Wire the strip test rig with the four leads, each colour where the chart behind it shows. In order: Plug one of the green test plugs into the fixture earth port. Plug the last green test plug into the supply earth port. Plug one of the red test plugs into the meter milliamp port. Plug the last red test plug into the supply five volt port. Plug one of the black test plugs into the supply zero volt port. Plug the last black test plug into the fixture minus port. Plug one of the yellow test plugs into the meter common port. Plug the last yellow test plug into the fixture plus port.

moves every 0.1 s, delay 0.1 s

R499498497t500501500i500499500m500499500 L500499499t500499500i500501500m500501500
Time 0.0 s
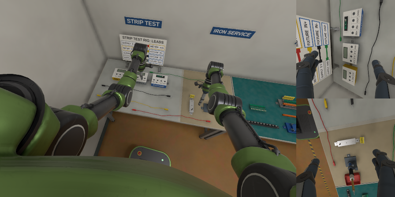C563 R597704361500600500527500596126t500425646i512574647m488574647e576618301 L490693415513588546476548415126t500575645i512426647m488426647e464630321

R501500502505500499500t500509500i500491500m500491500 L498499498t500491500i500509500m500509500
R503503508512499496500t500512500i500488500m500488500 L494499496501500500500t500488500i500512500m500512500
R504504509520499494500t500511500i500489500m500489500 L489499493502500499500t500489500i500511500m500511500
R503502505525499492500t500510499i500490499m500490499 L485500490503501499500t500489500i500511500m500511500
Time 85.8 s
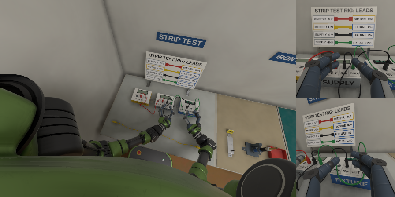C563 R575709328503503600600501497028t500477645i512522647m488522647e545655222 L533709339523503597597509477029t500523646i512478647m488478647e441656258

R500474500e500474500 L500474500e501474500
R500475499e501474501 L500476500e502474501
R500480499e503475504 L500480500e505474503
Le504483502
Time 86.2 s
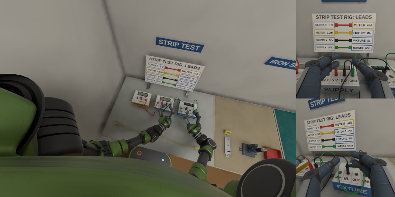C563 R575709328503503600600501497028t500477645i512522647m488522647e545655222 L533709339523503597597509477029t500523646i512478647m488478647e441656258

hold
hold
hold
hold
R496490494501497494500 L491491501505501507500
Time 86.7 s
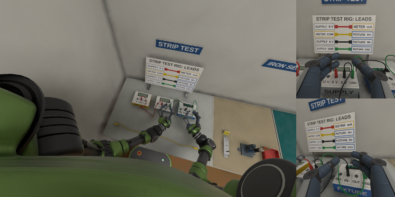C563 R575710328503503600600501497028t500477645i512522647m488522647e546654223 L533710339523503597597509477029t500523646i512478647m488478647e442655258

R492482490501493488500 L481482505509501515500
R489476485500488482500 L471476512513501525500
R487475484497484478500 L465476518514501532500
R487480482494482477500 L464481524512501537500
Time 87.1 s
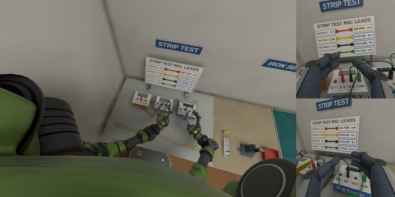C563 R573706325496503600599490504028t500477645i512522647m488522647e542654220 L528706341524498597594525477029t500523646i512478647m488478647e436654254

R489485483490481478500 L464487529509501540500
R493491483488481479500 L464492533505501540500
R496495484486482479500 L462495536501501541500
R500497485486484478500 L458497534496502540500
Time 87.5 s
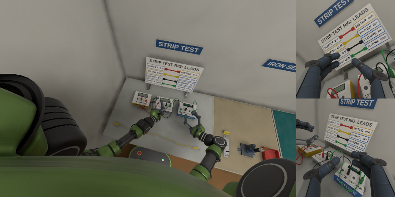C563 R569700320476517596590466528028t500477645i512522647m488522647e539653218 L517700351527497596572567481029t500523646i512478647m488478647e433653247

R503498486487486478500 L454497530492502540500
R507498487488487477500 L448498522488503539500
R511499488489488476500 L443498515485503538500
R515500488489489474500 L436499504481503536500
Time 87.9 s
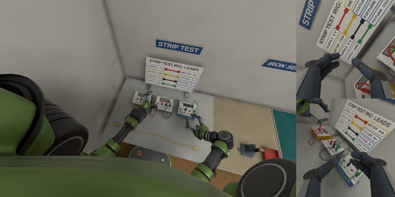C563 R569700314467539586571451550028t500477645i512522647m488522647e539653217 L501700362527517595532591474029t500523646i512478647m488478647e436652243

R518501487490490474500 L433501494478503534500
R520504484490491475500 L431504482475504530500
R520507481489491476500 L433506473474504526500
R520512478488492478500 L436510464473503522500
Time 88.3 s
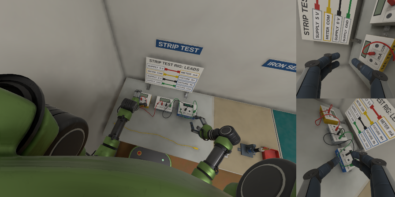C563 R575701309472559575547440565028t500477645i512522647m488522647e540653217 L478701361519549585492587452029t500523646i512478647m488478647e440652241

R519517474487493481500 L440514459473502518500
R518523470484495484500 L445520455473502515500
R516528466482496486500 L449526454472501512500
R512534462479498488500 L454533453472501509500
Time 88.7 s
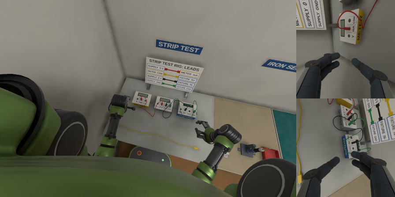C563 R582707301482576563526442577028t500477645i512522647m488522647e539652216 L456706348507576564471564428029t500523646i512478647m488478647e444652239

R509540458477501490500 L459540454472500506500
R505546456475504492500 L464547457472499504500
R503549456475507494500 L468552461473499502500
R500548460476508494500 L473551467475498500500
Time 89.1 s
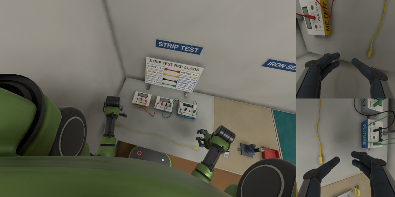C563 R586721286492591540520462590028t500477645i512522647m488522647e539652214 L441719331501593536466534412029t500523646i512478647m488478647e447653241

R499543466478509495500 L478546474478498499500
R498534474483508495500 L484536481483498499500
R499524481487507496500 L489526487488498500500
R499514489 L494515493494499500500
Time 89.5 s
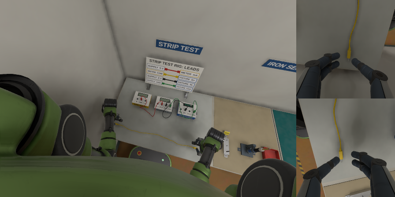C563 R586737273500599515528486595028t500477645i512522647m488522647e542653216 L433736321501600509468509406029t500523646i512478647m488478647e448654250

hold
L500502498499500500500
L500500499
hold
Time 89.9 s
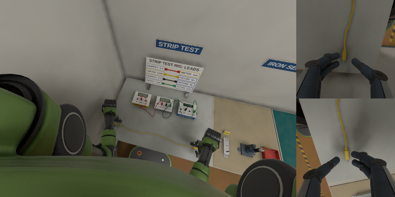C563 R586740270503600509531491595028t500477645i512522647m488522647e543653216 L431740319501600504469504405029t500523646i512478647m488478647e448655253

hold
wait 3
L501499500
hold
hold
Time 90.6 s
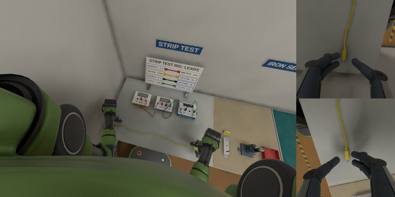C563 R586740270503600509531491595028t500477645i512522647m488522647e543653217 L431740319501600503469503405029t500523646i512478647m488478647e448655254

hold
R501509502496500499500 L501509501500500502500
R502517505493500499500 L503518503499499504500
R502520506492499499500 L504522503498499504500
R502517504493499499500 L503518503499499503500
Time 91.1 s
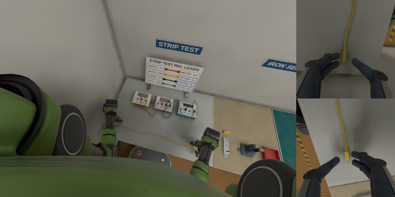C563 R587743271504600505531494595028t500477645i512522647m488522647e545654219 L432743320499600503469502405029t500523646i512478647m488478647e448655256

R501514502 L502514501499499502500
R500511500498500500500 L500511500
R500507499 L500507498
hold
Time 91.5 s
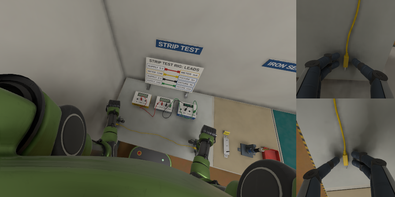C563 R587749272504600499530500595028t500477645i512522647m488522647e549654224 L433749320496600501470500404029t500523646i512478647m488478647e447655259

hold
Rt500504500i500497500m500496500 Lt500495500i500505500m500505500
Ri500496500m500495500 Lt500494500m500506500
Rt500504500m500495500
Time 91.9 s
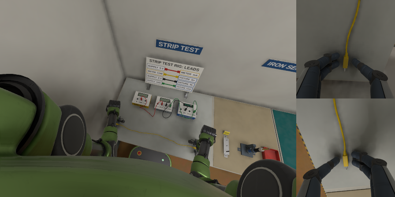C563 R587749272504600499530500595027t500478645i512522646m488522647e550655225 L433749321496600501471500404028t500523646i512477647m488479647e447655260

Rt500505500i500495500m500495500 Lt500494500i500506500m500506500
Rt500505500m500495500 Lt500494500m500506500
Rt500505500i500495500m500495500 Lt500494500i500506500m500506500
Rt500505500i500499500m500495500 Lt500493499i500507499m500506499
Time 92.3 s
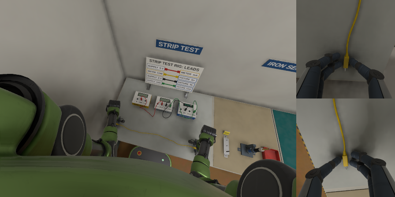C563 R587749272504600499530500595020t500481646i512521647m488515647e549654225 L433749321496600502471500404017t500516646i512479647m488486647e447655260

Rt500505500m500495500 Lt500498499m500502499
Rt500506500m500495500 Li500507499
Rt500504500i500499500m500499500
Rt500510496i500491498m500493497
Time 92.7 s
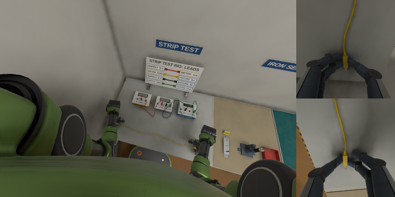C563 R587749272504600499530500595014t500485646i512522647m488511647e549654225 L433749321496600502471501404012t500513646i512480647m488488647e447655260

Rt500518490i500484494m500485492 Li500507499m500501500
Rt500525485i500480492m500478489
Rt500522487i500486494m500478489 Li500507499
Ri500486494m500478489 Li500507499
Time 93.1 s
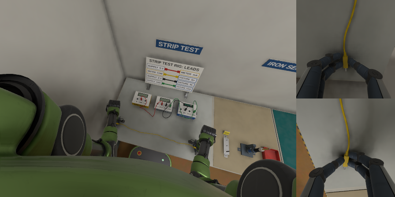C563 R587749272504600498530500595006t500489644i512515645m488510646e549654225 L433749321496600502471501404013t500513645i512480647m488487647e447655260

Rt500521489
Li500507499
Li500507499
hold
Li500508499
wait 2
Li500508499
Li500508499
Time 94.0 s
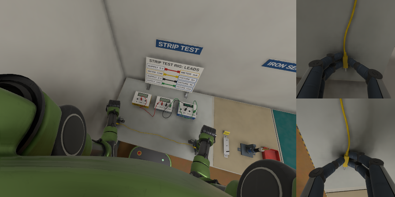C563 R587749272504600499530500595006t500490643i512515645m488510646e549654225 L433749321496600502471501404011t500513645i512484648m488487647e447655260

hold
Li500509499
Ri500486495m500477489
Li500509498
Li500510498
hold
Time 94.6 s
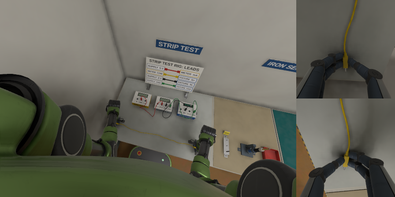C563 R587749272504600499530500595006t500490643i512515645m488510646e549654225 L433749321496600502471501404010t500513645i512486648m488487647e447655260

Lt500495498i500507497m500505498
Lt500485494i500515494m500513495
Lt500477488i500521490m500519491
Lt500475486i500523489m500521490
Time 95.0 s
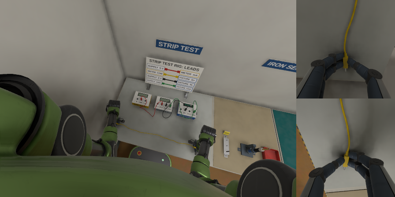C563 R587749272504600499530500595006t500490643i512515645m488510646e549654225 L433749321496600502471501404007t500512645i512487647m488489647e447655260

Lt500477487
Rt500520490m500476488
hold
hold
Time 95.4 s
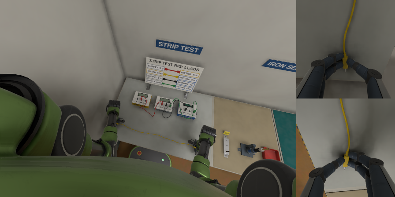C563 R587749272504600499530500595006t500490644i512515645m488510646e549654225 L433749321496600502471501404005t500510644i512487647m488489647e447655260

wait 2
Rt500511496i500493498m500488495
Rt500501500i500499500m500499500
Rt500499500i500502500m500501500
Rt500498500i500503500m500503500
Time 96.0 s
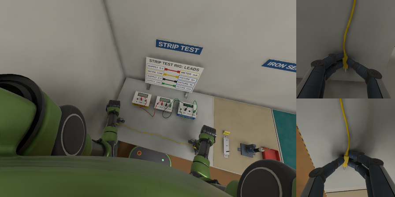C563 R587749272504600499530500595007t500489644i512515645m488510646e549654225 L433749321496600502471501404005t500510644i512487647m488489647e447655260

Rt500498500i500503500m500503500
Rt500498500
Rt500498500i500502500
Ri500502500m500502500
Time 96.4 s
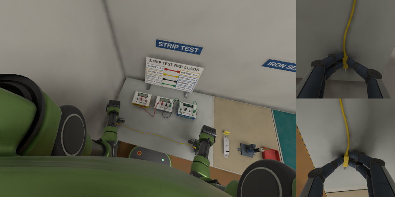C563 R587749272504600498530500595011t500487644i512517645m488513646e549654225 L433749321496600502471501404005t500510644i512487647m488489647e447655260

Rt500498499
R501500499t500498500i500502501
Rt500500502i500499502m500498501
Rt500500502
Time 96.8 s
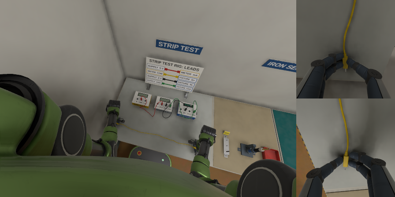C563 R587749272504600499530500595013t500485643i512518645m488513646e549654225 L433749321496600502471501404005t500510644i512487647m488489647e447655260

Rt500502502i500498502m500497501
Rt500504500i500496500m500495500
Rt500505500i500496500m500495500
Rt500501500i500495500m500499500
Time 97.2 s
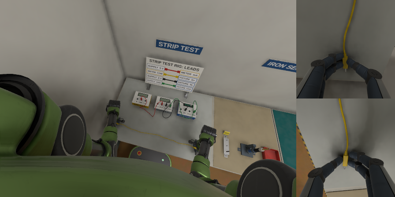C563 R587749272504600499530500595012t500485646i512517647m488511647e549654225 L433749321496600502471501404005t500510644i512487647m488489647e447655260

Ri500495500 Lt500479488m500522489
Rt500510495i500494497m500491496
Rt500520490i500487494m500483492
Rt500527485i500482491m500478489
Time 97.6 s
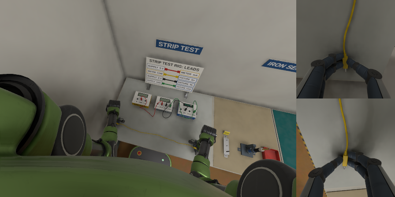C563 R587749272504600499530500595009t500486646i512514647m488510647e549654225 L433749321496600502471501404005t500510644i512487647m488489646e447655260

R500501498t500525487
Ri500482492
Rt500523488
hold
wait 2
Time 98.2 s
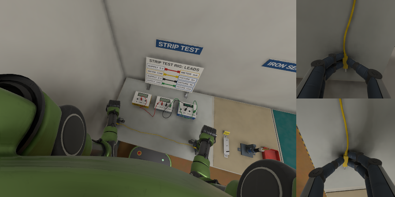C563 R587749272504600499530500595006t500489644i512513646m488509647e549654224 L433749321496600502471501404005t500510644i512487647m488489646e447655260

R497492504505500501500 L503492501504500501500
R493481510511501503500 L507481505510499501500
R488467520518501505500t500521490i500483493m500480491 L512466513517498501500t500481491i500521491m500520491
R485457527523501507500t500516493i500487495m500484493 L516457519522497500500t500486494i500517493m500516493
R482452536527500510500 L521451528526497498500t500484493i500518493m500517492
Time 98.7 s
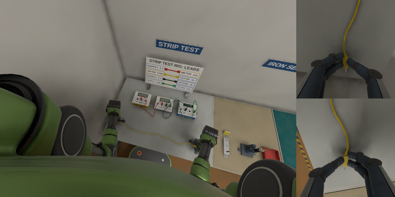C563 R585744275501600509531491595006t500488644i512513646m488510647e546654220 L435744323495599511472509405005t500511644i512488647m488489646e447654253

R480450544530500513500t500519491i500485494m500482491 L525450536530496496500t500481491i500519492m500518491
R477453550531500516500t500521489i500483493m500480490 L529453545532495494500t500479489i500521490m500520490
R476457553532500517500t500523488i500481492m500478489 L532457550533494492500t500477488i500522489m500521489
R474463553532500518500 L536463554534493489500
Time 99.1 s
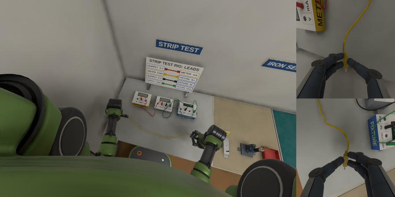C563 R578727291488590542535464587006t500488644i512513646m488509647e542653215 L443727336497590543477542412006t500511644i512488647m488489646e447653243

R473468553532501519500 L539468555534492485500
R472473552532504521500 L542473553534491482500
R472477550532507522500 L545477549534491478500
R475481546531510522500 L546482541533490475500
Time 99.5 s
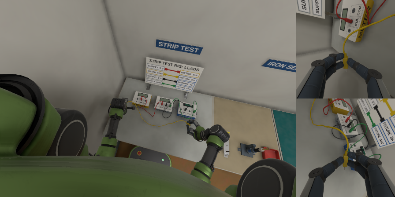C563 R569714311472564572546443568006t500488644i512513646m488509647e541653215 L457714355503566575494575434005t500511644i512488647m488490646e444653240

R479485541529514522500 L545485533531489472500
R485489535526517521500 L542489522528488470500
R490492529523520520500 L539492512526488468500
R496496523520523520500 L534496500523487466500
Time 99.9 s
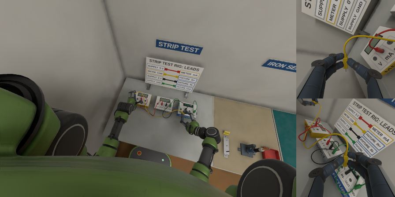C563 R561707327473527592569439538006t500488644i512513646m488509647e542653215 L473707369507532595528590467005t500511644i512488647m488490646e442653241

R500499518517524520500 L529498490520487464500
R505503513513525519500 L523501482516488463500
R508504509510525519500 L520503478514489462500
R510505506506525518500 L517503477510489461500
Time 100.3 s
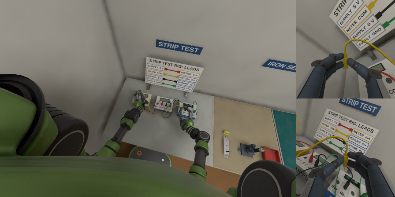C563 R561705335497501600588452503006t500488644i512513646m488509647e544653213 L483706367499506600566575496005t500511644i512488647m488490646e438652242

R511505504504524518500 L516502478508489460500t500483492i500517492m500517492
R511504503501522516500t500518492i500486494m500482492 L514502483505491463500t500485493i500516493m500515493
R510504503499519514500t500516493i500487494m500483492 L512502489502493468500
R507503502497514511500 L510501496501495476500
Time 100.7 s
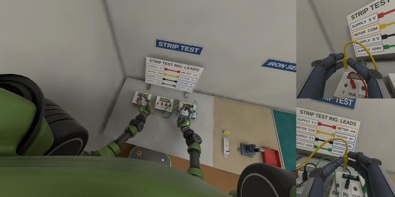C563 R566706337526498597593472474006t500488644i512513646m488509647e548653212 L488707360487500599592536513006t500511644i512488647m488490646e436653246

R505502502497510508500 L507500499500496483500
L504500500500498490500t500483492m500514494
hold
hold
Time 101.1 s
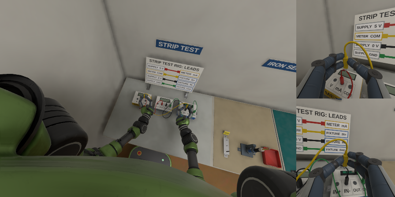C563 R568708338539504592591481462006t500488645i512513646m488509647e550652210 L491707359482503598598513518006t500512644i512488647m488489646e436653249

hold
hold
L500500499
R500504500e501504501 L500504499e500504501
R500512500e501512501 L500512499e500512501
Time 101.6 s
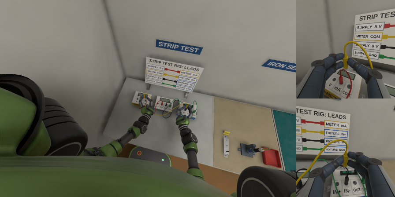C563 R568708338540504592591481462006t500488645i512513646m488509647e550652210 L491707359482504598598512518006t500511644i512488647m488489646e437654249

R500522499e501520502 L500522500e501520502
R500529499e501525503 L500529500e503525503
R500529499e501526502 L500529500500499500500e502526503
R500527500e501526501 L499527499e501526501
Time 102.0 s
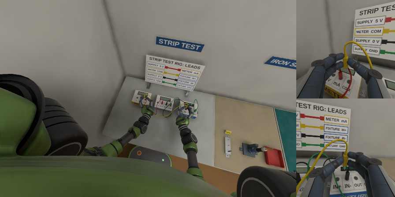C563 R568709338539504592591481462006t500488645i512513646m488509647e550651211 L491709360482503598598512518006t500511644i512488647m488489646e437653250

R499525499e501526500 L499525499e500526500
R499525499e501526500 L499525499e499526499
R499522499e500526497 L499522499e498526498
R500514499e500520496 L500514499e497521497
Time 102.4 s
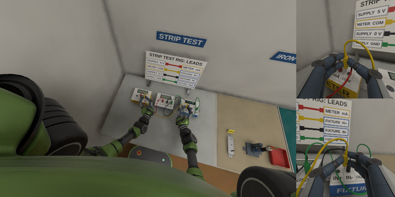C563 R568709338540504592591481462006t500488645i512513646m488509647e550651212 L491709359481504598598512518006t500511644i512488647m488489646e438653250

R500506499
hold
Rt500518492i500488495m500485493
hold
hold
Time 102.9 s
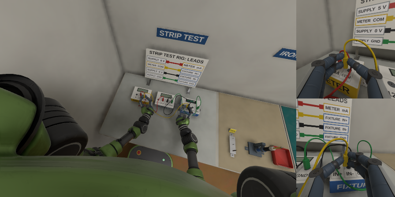C563 R568708338540504592591481462006t500488645i512513646m488510647e550652210 L491707359481504598598512518006t500511644i512488647m488489646e437654250

R499504500501501501500 L499501500
R498508500 L499503500
R497510501 L499505500500501500500
R497510501 L500506500
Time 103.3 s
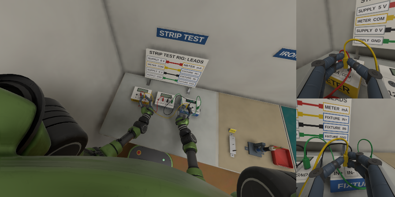C563 R568709338540504591590482461006t500488644i512513646m488510647e550653211 L491708360481504598598512518006t500511644i512488647m488489646e437654250

R494507503 L500506501
R490504504 L501505502
R486501505 L501503504
R485500506 L501503505
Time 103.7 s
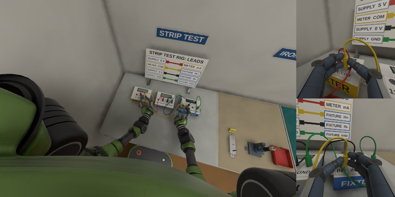C563 R566712339540504591590482461006t500488644i512513646m488510647e551653214 L491710360482504598598512518006t500511644i512488647m488489646e438654251

R485500507 L501502507
R487500508 L502501508
R493500509 L502500508
R500499509 L502500507
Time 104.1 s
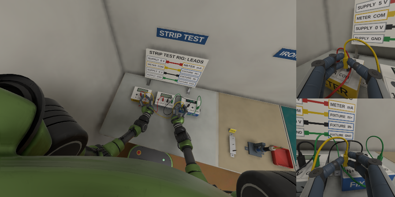C563 R561712342540504591590482461006t500488644i512513646m488510647e553654216 L492711363482504598598512518006t500511644i512488647m488489646e440654253

R507498508 L502499506
R511496506 L502499505
R512495504 L501499504
R512495503 L501499503
